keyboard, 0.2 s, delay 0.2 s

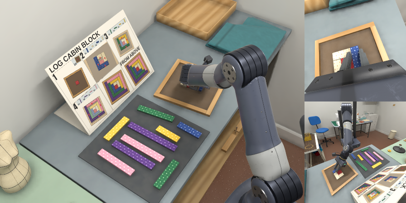R 186 1051 1025, 30 75 59, 89 -1 -45, 26. Base. Camera 1083, -1 75 66, 100 2 0

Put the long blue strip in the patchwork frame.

> r2 z11
